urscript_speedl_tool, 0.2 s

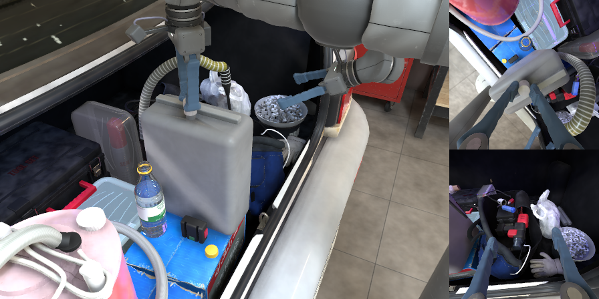R 183 541 954, -77 50 40, 43 -7 90, 124. L -73 409 687, 0 100 0, -33 0 94, 25. Camera 922, 0 62 79, 100 0 0

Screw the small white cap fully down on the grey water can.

speedl(in_tool([-0.001, 0.001, -0.002, 0.00, 0.00, 0.00]), a=5) # right
rq_move(0) # right
speedl(in_tool([-0.002, -0.001, 0.000, 0.00, 0.00, 0.00]), a=5) # left
rq_move(172) # left
